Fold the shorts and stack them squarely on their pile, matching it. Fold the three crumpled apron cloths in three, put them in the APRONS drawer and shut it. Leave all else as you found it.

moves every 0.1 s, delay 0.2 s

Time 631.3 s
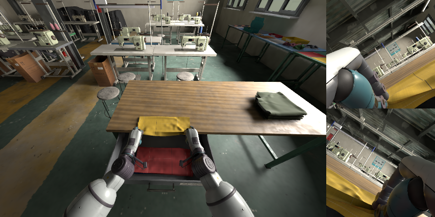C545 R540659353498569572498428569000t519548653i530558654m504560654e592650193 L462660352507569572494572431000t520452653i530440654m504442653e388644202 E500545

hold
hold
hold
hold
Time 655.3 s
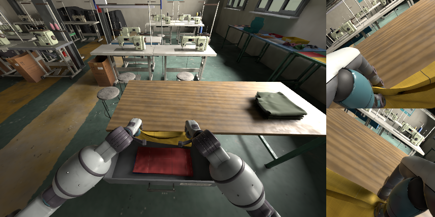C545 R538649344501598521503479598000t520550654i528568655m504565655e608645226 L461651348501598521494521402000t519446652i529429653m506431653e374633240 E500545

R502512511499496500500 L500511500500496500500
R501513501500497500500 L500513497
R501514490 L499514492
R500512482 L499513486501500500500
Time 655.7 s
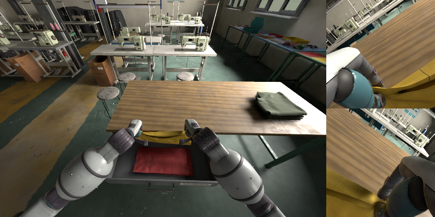C545 R539654349500598520498480598000t520550654i528568655m504565655e610643229 L461655348500598520499520402000t519446652i529429653m506431653e376636237 E500545

R499510478501501500500 L499510483501501500500e492497483
R499508476501502500500 L500508482501502500500e490495484
R499507475501502500500 L499507481e490494483
R499507476500502500500 L499507480501502500500
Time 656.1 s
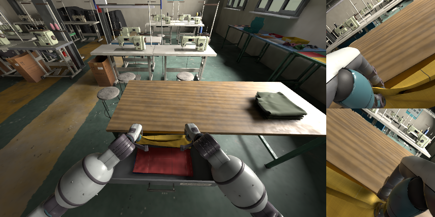C545 R539658343500598521498479598000t520550654i528568655m504565655e611643222 L461660343500598521498521402000t519446652i529429653m506431653e375636232 E500545

R499507476500502500500 L499507480
R499509476501501500500 L500509480501501500500
R499510477502501500500 L500510481502501500500
R500512478502501500500 L500512481502501500500
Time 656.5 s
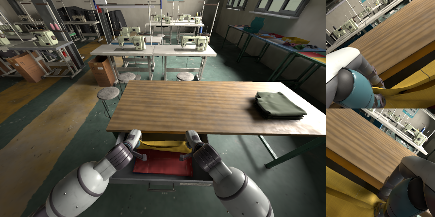C545 R538661333500598522501478598000t520550654i528568655m504565655e611643211 L460662336501597522496522403000t519446652i529429653m506431653e371634225 E500545

R499513479502501500500e501495473 L499513482502501500500
R499514481502501499500e502495475 L499513484502501500500
R499513484502501499500e500496478 L500513486502501500500
R500511488e499497482 L500511489
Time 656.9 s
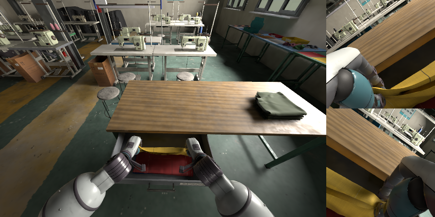C545 R538666323500597525503475597000t520550654i528568655m504565655e612641197 L460668327502597526494526403000t519446652i529429653m506431653e369632214 E500545

R500508492501500500500 L500508492501500500500
R500504496 L499504496
L500503498
hold
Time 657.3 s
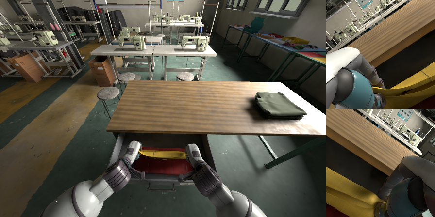C545 R538670319501596527503473596000t520550654i528568655m504565655e611640191 L460671323502596527494527404000t519446652i529429653m506431653e368631209 E500545

hold
hold
hold
hold
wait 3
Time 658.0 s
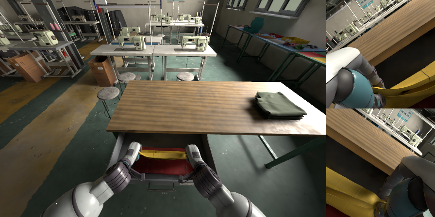C545 R538670319501596527503473596000t520550654i528568655m504565655e611640191 L460672323502596527494527404000t519446652i529429653m506431653e368631209 E500545

R500497503 L500497504
R501494508 L500493508
R501491513499500500500 L500490512499500500500
R501490516498500500500 L500489515498500500500
R500487519498500501500 L500487518498499500500e500502523
R500486520498500501500 L500486519498499500500
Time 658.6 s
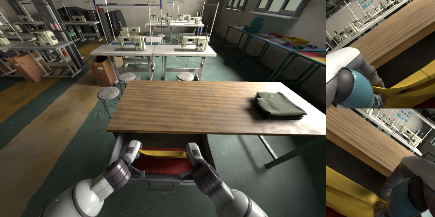C545 R538668322501596527503473596000t520550654i528568655m504565655e611641194 L460669325502596527494527404000t519446652i529429653m506431653e369632212 E500545

R501486521498499500500 L500485519498499500500
R501486522498499500500 L500485519498499500500
R501486523498499500500e503502533 L501485519498499500500
R500486523498498500500e502501532 L501487519498499500500
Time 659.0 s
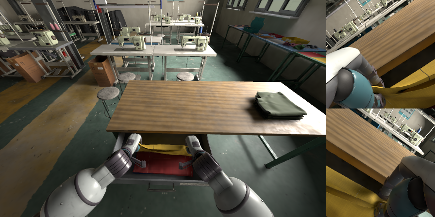C545 R538663329501597524503476597000t520550654i528568655m504565655e611643205 L460664333501597524495524403000t519446652i529429653m506431653e370633221 E500545

R501489524498498500500e501500530 L501490519498499500500
R501493524e499500526 L500493519498499500500
R501497522499499500500e499500522 L500497518499498500500
R500500519500498500500e499500517 L501499516
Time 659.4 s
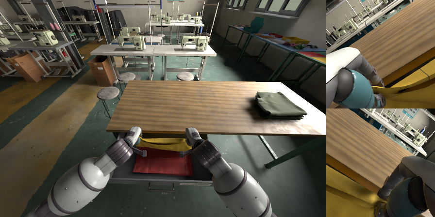C545 R539657340500598521500479598000t520550654i528568655m504565655e611644220 L461659342501598521496521402000t519446652i529429653m506431653e373634232 E500545

R500501515 L501500512
R501501511 L500501509500499500500
R501500506 L500500505
R500500502
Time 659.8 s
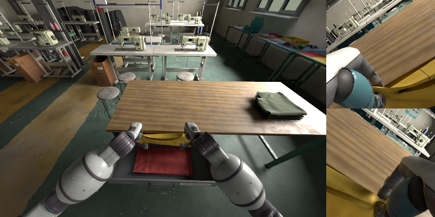C545 R539657347500598521499479598000t520550654i528568655m504565655e610644225 L461658347500598521498521402000t519446652i529429653m506431653e375635236 E500545

hold
hold
R500503497 L499503498
R499506493 L499507495500501500500
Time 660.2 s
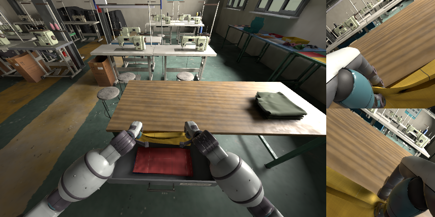C545 R539657349500598521499479598000t520550654i528568655m504565655e610644226 L461658348500598521499521402000t519446652i529429653m506431653e376636237 E500545

R499509489499500500500 L500510491
R499510486 L500510489501501500500
R499510483500501500500 L500511487501501500500
R499511481 L499511485500502500500
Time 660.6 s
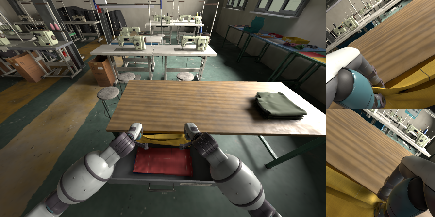C545 R539660346500598521499479598000t520550654i528568655m504565655e610644223 L461661346501598521498521402000t519446652i529429653m506431653e375636234 E500545

R499511480501501500500 L499511484e492495486
R500512480501501500500 L499512483501501500500e493496484
R500513480501502500500 L500513484502501500500e495497481
R500514481501501500500 L500515483502501500500e496498480
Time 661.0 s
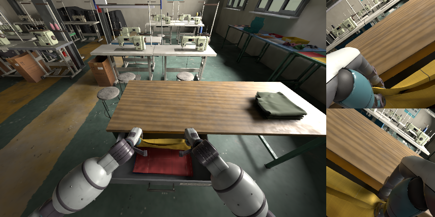C545 R538664339500598521500479598000t520550654i528568655m504565655e610644215 L460665341501598521496521402000t519446652i529429653m506431653e373635228 E500545

R499513481502501500500 L500514484502501500500
R499515481502501500500 L499515483502501500500
R499514481502501500500 L499514484
R500514482502501500500e501495477 L499514484502500500500
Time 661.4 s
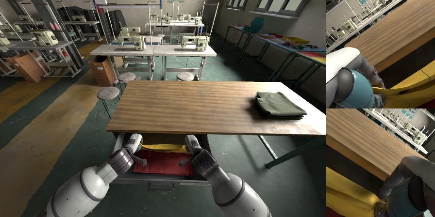C545 R538669331500597523502477597000t520550654i528568655m504565655e610643204 L460671334501597524494524403000t519446652i529429653m506431653e371634220 E500545

R500513483502500500500 L500513485502500500500
R500511486502500500500 L500511487502501500500
R500509489 L500509490
R500507492 L500507492501500500500
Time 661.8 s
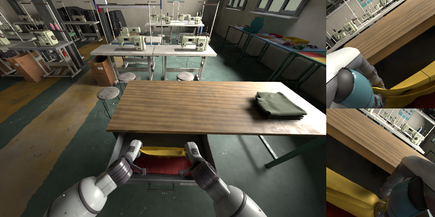C545 R538675324500597526503474597000t520550654i528568655m504565655e610641194 L460676327502596526494526404000t519446652i529429653m506431653e370633212 E500545

R500504496 L500504496
L500501499
hold
hold
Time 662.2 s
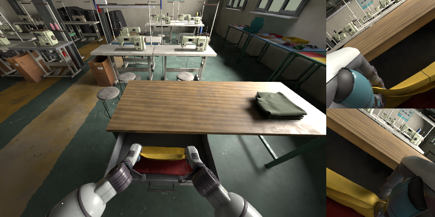C545 R538678320500596527503473596000t520550654i528568655m504565655e610641190 L460679324502596528493528404000t519446652i529429653m506431653e370632208 E500545

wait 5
R500500499 L500500499
R500501498 L500501498
R500503496501500499500 L500503496
R500504495 L500504495
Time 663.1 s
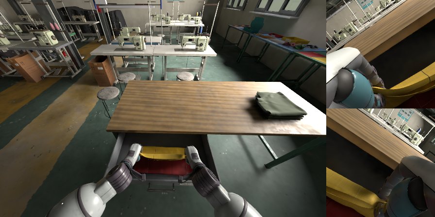C545 R538678320500596527503473596000t520550654i528568655m504565655e609641189 L460679324502596528493528404000t519446652i529429653m506431653e370632208 E500545

R500504494 L500504494
R500503495 L500503495
R500504495501501500500 L500503495
R500504496 L500503495
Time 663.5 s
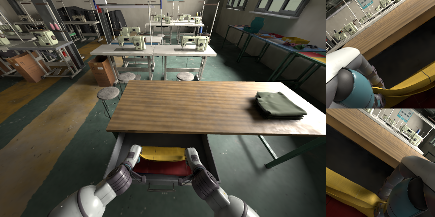C545 R538679318501596528503472596000t520550654i528568655m504565655e609640187 L460680322502596528494528404000t519446652i529429653m506431653e370632206 E500545

R500504495 L500504495501500500500
R499503496 L500504495
R500504495 L500504495
R500504495 L500503496
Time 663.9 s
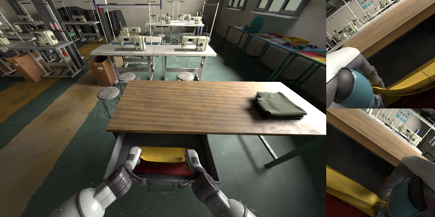C545 R538680316501596529503471596000t520550654i528568655m504565655e608640184 L460682320502596528493529404000t519446652i529429653m506430653e370632203 E500545

R500505495501500500500 L500504496
R500504496 L500505495e498498498
R500504496 L500505495
R500504496 L500504496
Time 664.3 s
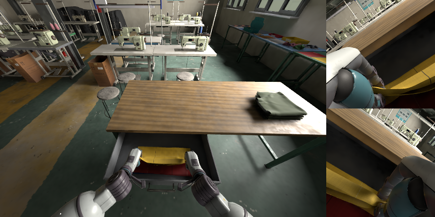C545 R538682314501596529503471596000t520550654i528568655m504565655e607639182 L460683318502596529494529404000t519446652i529429653m506430653e370632201 E500545

R500505496 L500504496
R500505496 L500504496
R500505496 L500504496
R500505495 L500505497
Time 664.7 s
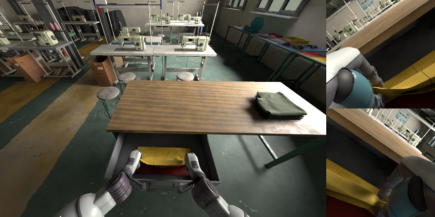C545 R538684313501595530503470595000t520550654i528568655m504565655e607639179 L460685316502596529493529404000t519446652i529429653m506431653e370631200 E500545

R500504496e502498498 L499505497
R500504497 L499505496
R500503498
hold
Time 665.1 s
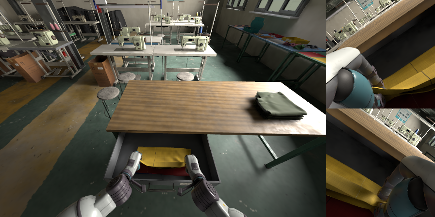C545 R537686311501595530503470595000t520550654i528568655m504565655e607638178 L460687315502596529494529404000t519446652i529429653m506431653e370631198 E500545

L500500500
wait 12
Rt506537483i501476489m503489494 Lt506470486i500518493m500507497
Rt503518492i501490495m502500497 Lt504488494i501506497m500498499
Rt502491499i502513500m501515500 Lt503514500i501489500m500486501
